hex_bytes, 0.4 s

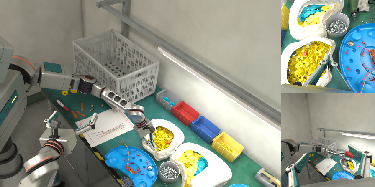R -174 736 713, 20 13 97, 97 -20 -17, 144. L 193 1272 1003, 46 87 -20, -78 29 -55, 0. Camera 1346, 6 65 76, 100 -9 0

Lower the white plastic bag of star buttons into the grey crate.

8008008008008008000028956615B386D791907FFF
